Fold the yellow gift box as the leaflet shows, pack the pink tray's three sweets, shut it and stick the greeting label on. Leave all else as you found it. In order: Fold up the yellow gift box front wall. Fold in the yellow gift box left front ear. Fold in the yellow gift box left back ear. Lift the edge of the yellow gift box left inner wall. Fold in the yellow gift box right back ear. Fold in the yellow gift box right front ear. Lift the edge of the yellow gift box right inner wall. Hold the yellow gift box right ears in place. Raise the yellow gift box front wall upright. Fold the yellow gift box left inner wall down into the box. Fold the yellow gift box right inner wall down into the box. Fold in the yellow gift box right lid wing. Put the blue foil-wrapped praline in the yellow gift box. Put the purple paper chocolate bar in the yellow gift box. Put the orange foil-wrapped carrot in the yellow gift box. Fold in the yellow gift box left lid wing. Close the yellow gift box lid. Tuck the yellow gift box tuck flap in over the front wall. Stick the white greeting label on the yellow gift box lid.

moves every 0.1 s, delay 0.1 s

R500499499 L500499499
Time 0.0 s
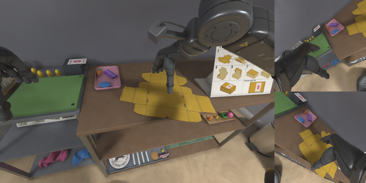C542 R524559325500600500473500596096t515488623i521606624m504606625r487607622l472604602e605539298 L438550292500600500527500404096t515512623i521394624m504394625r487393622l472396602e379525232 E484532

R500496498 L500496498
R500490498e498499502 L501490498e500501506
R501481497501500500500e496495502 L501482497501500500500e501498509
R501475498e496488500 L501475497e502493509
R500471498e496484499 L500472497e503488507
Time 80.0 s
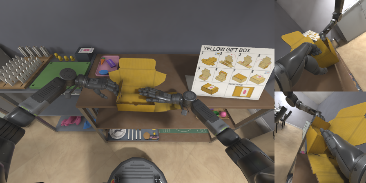C550 R519647339434575500429437529030t556604574i527643597m504653602r483644598l460623585e599618266 L465627341550587500413550501059t515493624i521420625m504417625r487413622l473413609e389597275 E500549

L515504500t500496500i500504501m500504501r500505500l500506500
Rt502499500 L515505500500500503500t500495500i500503501m500504501r500505500l500505500
L514506500500500507500t500495500i500503501m500504501r500505500l500505500
L514507500500500511500t500495500i500503501m500505500r500505500l500506500
L514509500500500514500t500495500i500503501m500506500r500505500
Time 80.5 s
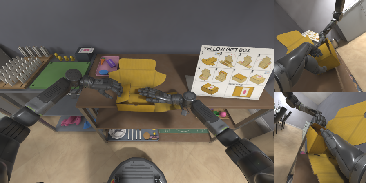C550 R519647339433574499429436530029t555604574i527643597m504653602r483644598l460623585e599618265 L471628341548588500412548501043t515486624i521431625m504425626r488421622l473421609e391598277 E500549

R500512497 L513511500500500516500t500495500i500504500m500506500r500505500l500505500
L510513500500500518500t500495500m500505500r500505500l500505500
Rl499494507 L507514501500500518500t500495500i500500499m499500500r500505500l500505500e506487516
L504517501500500519500t500495500i500499500m500499500r500505500l500505500
Rt502498501 L501517501500500518500t500495500r500505500l500505500
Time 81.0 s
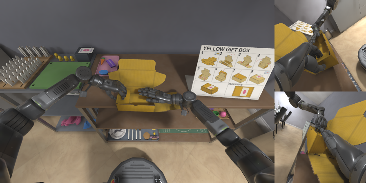C550 R519647339433574499429436530029t555604574i527643597m504653602r483644598l460623584e599618266 L475633340523597500403523501031t515479624i521434625m504432625r488428622l473429609e394593284 E500549

L499516501500500516500t500495500i500499501r500505500l500505500
Rt501499502l498492508 L498512502500500512500t500495500r500505500l500505500
Rt504498501 Lt500495500r500500499l500505500
Rt503498501 L498502501t500495500r500499500l500505500
Rt501499501 L497500501t500496499i500504499m500501500r500501500l500499500
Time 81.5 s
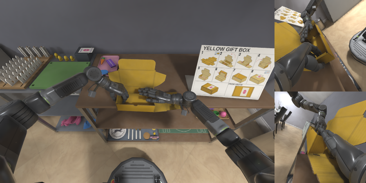C550 R519647339433574500429436529030t556604574i527643597m504653602r483644598l460622586e599618266 L474639340500600500400500501026t515472625i521432626m504431625r488434622l473437609e397590289 E500549

L497500501t501485495i500512497m500505498r500502500
Rt502499501 L496499501t503474489i499518494m500508497r500505499
R500512497t500499501l498495505 L496498501t503471487i499519493m500509496r500506498l500502499
L495497501i499520493m500509497r501507498l500502500
Rt499500501 L495497502
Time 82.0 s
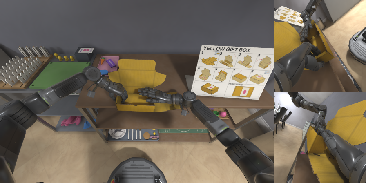C550 R519647339433574499429436529030t557603574i527643597m504653602r483644598l460622586e599618265 L473639340501600500400501501018t515466623i521434625m504433624r487433622l473436609e396590288 E500549

Rt502499501 Lt504474489
Rt501499501 L497498501500499501500i500518494m500507498l500503500
Rt499499501l497495506
Lt503480491i499515495m500505499r500504499
Rt499500501 Lt502479491m501506499l500503499
